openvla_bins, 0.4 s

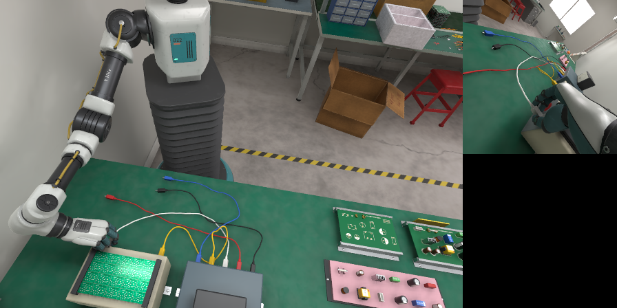R -394 275 762, 5 71 70, 99 -13 6, 14, tips 15 36 125, 29 68 128, 7 64 128, -10 41 66, -21 39 60. Base. Camera 870, 8 -62 -78

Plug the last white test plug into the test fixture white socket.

128 129 128 127 129 125 0 128 128 128 126 122 125 128 125 127 128 128 128 128 128 128 128 128 128
